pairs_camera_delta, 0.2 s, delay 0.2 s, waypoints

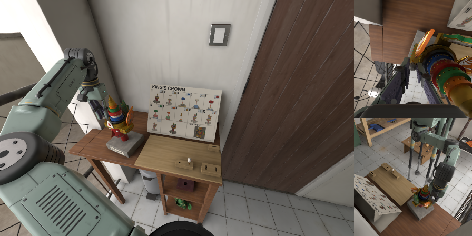R -352 -18 598, -2 79 61, 100 6 -4, 15. Camera 568, 0 -79 -61

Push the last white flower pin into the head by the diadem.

position x=+0 y=+3 z=+2 rotation rx=+0.0 ry=+0.4 rz=+0.3 grip=+7
